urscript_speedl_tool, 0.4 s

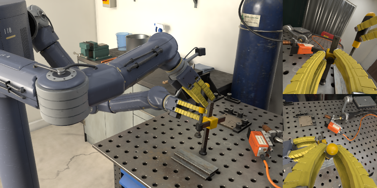R 211 382 847, 65 74 17, 34 -8 -94, 18. L 232 476 912, 68 -3 -74, -66 -48 -58, 21. Camera 618, 0 39 92, 100 0 0

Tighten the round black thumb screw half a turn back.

speedl(in_tool([0.000, 0.000, 0.000, 0.00, 0.00, 0.00]), a=5) # right
rq_move(255) # right
speedl(in_tool([-0.008, 0.021, 0.001, -0.01, 0.01, 1.63]), a=5) # left
rq_move(255) # left
